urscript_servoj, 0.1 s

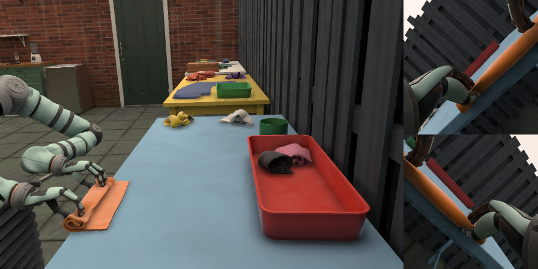R joints 52 39 -82 137 16 -136 138, 417 -78 15, 61 0 -79, 79 0 61, 11, tips 13 31 103, 18 53 105, 4 57 104. L joints 52 41 -82 138 16 -134 138, 416 87 16, 61 0 -79, -79 0 -61, 7, tips 15 -32 103, 18 -51 105, 4 -52 105. Torso joints 166. Base. Camera 780 -773 425, -6 96 -29, 100 5 -4
servoj([0.9116, 0.6825, -1.4387, 2.3939, 0.2866, -2.3657, 2.4128]) # right
rq_move(219) # right
set_thumb([0.013, 0.031, 0.103]) # right
set_index([0.018, 0.053, 0.105]) # right
set_middle([0.004, 0.057, 0.104]) # right
servoj([0.9020, 0.7174, -1.4361, 2.4167, 0.2738, -2.3469, 2.4042]) # left
rq_move(234) # left
set_thumb([0.015, -0.032, 0.103]) # left
set_index([0.018, -0.051, 0.105]) # left
set_middle([0.004, -0.052, 0.105]) # left
set_torso([0.166])
set_base([0.000, 0.000, 0.0000])

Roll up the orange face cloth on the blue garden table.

servoj([0.9102, 0.6865, -1.3832, 2.4127, 0.3622, -2.3585, 2.3792]) # right
rq_move(254) # right
set_thumb([0.013, 0.037, 0.101]) # right
set_index([0.018, 0.046, 0.103]) # right
set_middle([0.004, 0.056, 0.104]) # right
servoj([0.9019, 0.7159, -1.3839, 2.4311, 0.3461, -2.3444, 2.3717]) # left
rq_move(255) # left
set_thumb([0.014, -0.039, 0.101]) # left
set_index([0.017, -0.045, 0.103]) # left
set_middle([0.004, -0.048, 0.104]) # left
